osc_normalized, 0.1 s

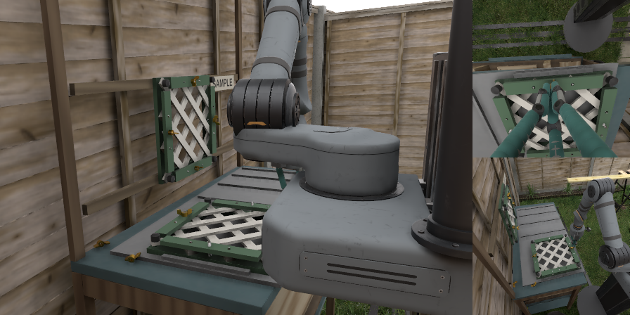R 219 -364 93, 0 0 -100, -57 82 0, 5. Base. Camera 27 612 476, 32 -92 -22, -94 -33 -1

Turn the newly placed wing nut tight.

[0.020, 0.008, -0.006, 0.000, 0.000, 0.000, 0.33, 0.000, 0.000, 0.000]
